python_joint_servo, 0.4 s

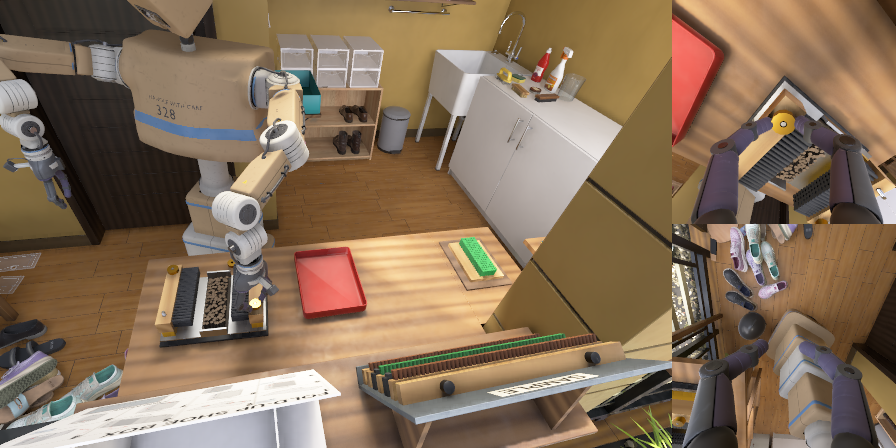R joints 113 44 -118 120 -72 8 -45, 341 -298 986, 0 0 -100, -88 -47 0, 36, tips 0 -26 146, 0 26 147. L joints 92 23 -115 47 -72 17 -90, 503 346 917, 0 0 -100, 89 -45 0, 23, tips 0 19 146, 0 -20 146. Torso joints 562. Base. Camera 984 591 1689, -73 -9 -68, -19 98 8
right.servo_j([1.970, 0.765, -2.056, 2.087, -1.255, 0.138, -0.788])
right.gripper.move(0.036)
right.move_thumb(0.000, -0.026, 0.146)
right.move_index(0.000, 0.026, 0.147)
left.servo_j([1.607, 0.405, -2.009, 0.825, -1.263, 0.304, -1.576])
left.gripper.move(0.023)
left.move_thumb(0.000, 0.019, 0.146)
left.move_index(0.000, -0.020, 0.146)
torso.move(0.562)
base.move(0.000, 0.000, 0.000)

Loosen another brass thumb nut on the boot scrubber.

right.servo_j([1.971, 0.766, -2.055, 2.088, -1.255, 0.139, -0.787])
left.servo_j([1.582, 0.412, -1.922, 0.804, -1.316, 0.236, -0.650])
left.gripper.move(0.008)
left.move_thumb(0.000, 0.006, 0.141)
left.move_index(0.000, -0.001, 0.139)
